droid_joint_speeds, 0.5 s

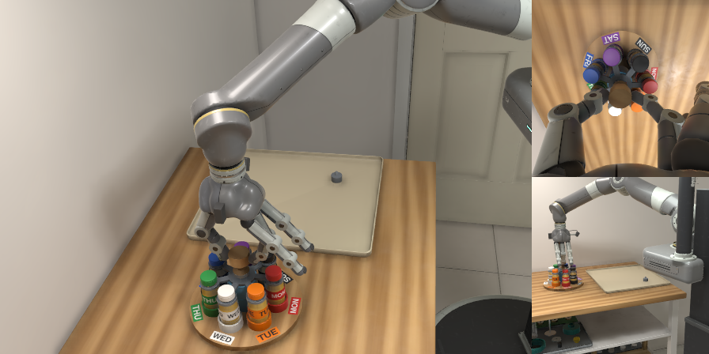R joints -7 63 29 57 -50 77 -152, 740 248 144, 0 0 -100, -96 29 0, 35, tips 0 -31 176, 30 122 159, 0 28 178, -30 122 159. Torso joints 882. Camera 649 1055 864, 3 -82 -57, -100 2 -8

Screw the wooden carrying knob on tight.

[-0.06, -0.02, -0.13, -0.01, 0.13, -0.02, 0.80, 0.88, 0.000, 0.008, -0.002, 0.000, -0.022, 0.016, 0.000, -0.010, -0.002, 0.000, -0.023, 0.015, 0.000]
